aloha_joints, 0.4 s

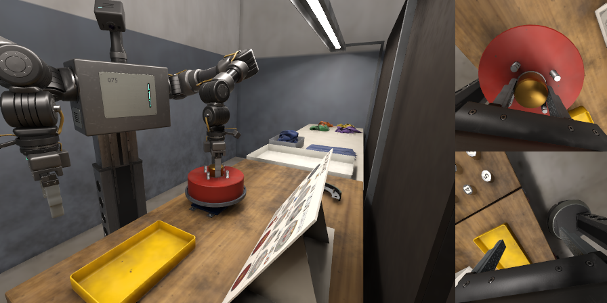R joints 121 44 -133 123 -62 8 72, 442 -331 173, 0 0 -100, -100 0 0, 110. L joints 107 18 -121 111 -61 7 58, 478 149 132, 0 1 -100, 84 -54 -1, 58. Torso joints 800. Base. Camera 1038 -371 425, -67 69 -27, 72 70 2
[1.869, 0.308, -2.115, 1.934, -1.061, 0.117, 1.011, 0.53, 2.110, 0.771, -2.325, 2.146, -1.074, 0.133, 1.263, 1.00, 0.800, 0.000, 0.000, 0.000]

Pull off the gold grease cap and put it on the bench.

[1.890, 0.312, -2.102, 1.945, -1.072, 0.136, 1.018, 0.43, 2.111, 0.772, -2.325, 2.149, -1.074, 0.132, 1.265, 1.00, 0.800, 0.000, 0.000, 0.000]
